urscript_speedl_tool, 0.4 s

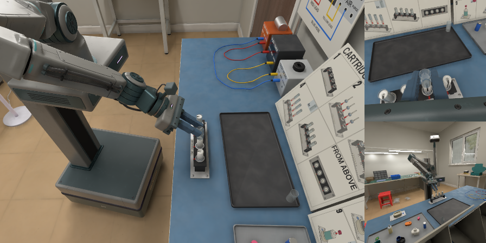R 25 519 418, 80 58 -16, -19 0 -98, 20. Base. Camera 652, -3 76 65, 100 4 0

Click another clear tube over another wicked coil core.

speedl(in_tool([-0.007, 0.001, 0.008, 0.00, 0.00, 0.00]), a=5)
rq_move(255)
set_base([0.000, 0.000, 0.000])
